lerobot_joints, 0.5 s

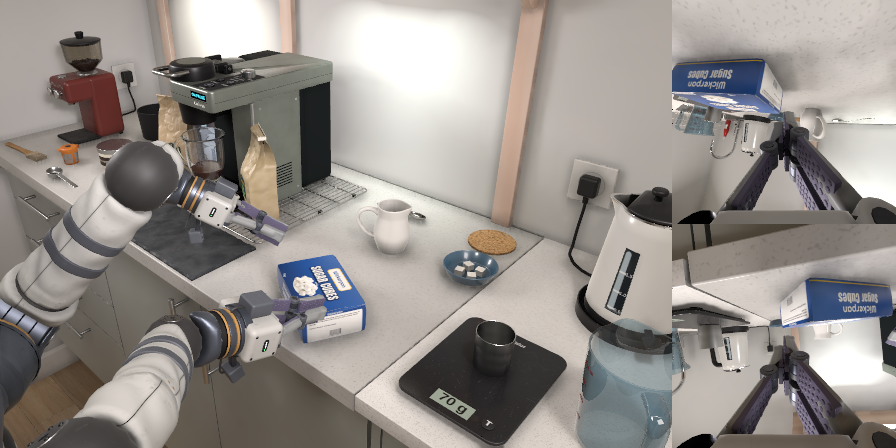R joints 141 -7 73 99 -146 -52 113, 457 241 92, 73 62 -29, -61 78 11, 0. L joints 157 -2 -82 123 105 -92 -114, 387 475 96, 87 -2 -50, -5 99 -14, 0. Torso joints 389. Camera 468 -436 609, 3 88 -48, 100 -4 0
{"right_j1.pos": 141.4, "right_j2.pos": -7.2, "right_j3.pos": 73.4, "right_j4.pos": 98.7, "right_j5.pos": -146.3, "right_j6.pos": -52.2, "right_j7.pos": 112.5, "right_grip.pos": 0, "left_j1.pos": 157.1, "left_j2.pos": -2.0, "left_j3.pos": -82.1, "left_j4.pos": 123.2, "left_j5.pos": 105.3, "left_j6.pos": -91.7, "left_j7.pos": -113.7, "left_grip.pos": 0, "t1.pos": 388.7}

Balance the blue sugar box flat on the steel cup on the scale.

{"right_j1.pos": 136.8, "right_j2.pos": -9.3, "right_j3.pos": 70.9, "right_j4.pos": 94.0, "right_j5.pos": -150.6, "right_j6.pos": -50.2, "right_j7.pos": 113.2, "right_grip.pos": 0, "left_j1.pos": 154.0, "left_j2.pos": -0.7, "left_j3.pos": -77.0, "left_j4.pos": 122.1, "left_j5.pos": 110.3, "left_j6.pos": -89.2, "left_j7.pos": -115.4, "left_grip.pos": 1, "t1.pos": 388.7}
